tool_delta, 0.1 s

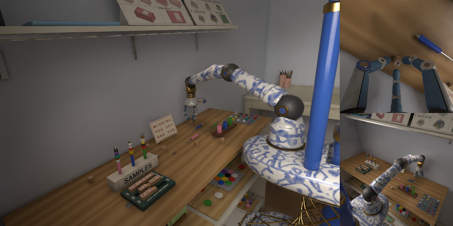R 111 504 1352, -1 100 0, -56 -1 -83, 30, tips 0 -23 147, 20 11 146, -20 11 147. Base. Camera 546, -3 32 95, 100 9 0

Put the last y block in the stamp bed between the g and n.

R500501509500500500501t500501500i499499500m500500500 B500500500
